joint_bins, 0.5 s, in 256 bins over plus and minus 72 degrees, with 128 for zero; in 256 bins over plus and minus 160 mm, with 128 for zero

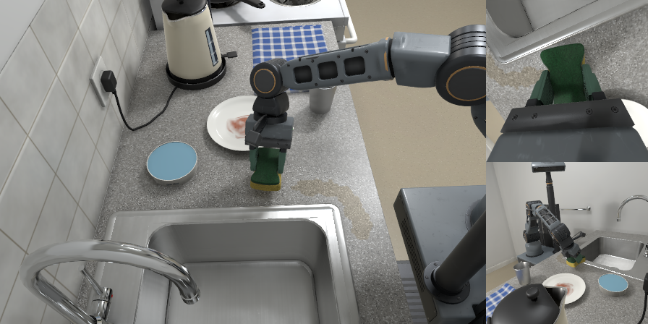R joints -70 36 76 28 75 71, 162 520 65, -45 8 -89, 18 98 -1, 48. Torso joints 441. Camera -361 537 724, 63 4 -78, 0 -100 -6

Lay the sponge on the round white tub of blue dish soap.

128 129 125 130 127 134 126 128
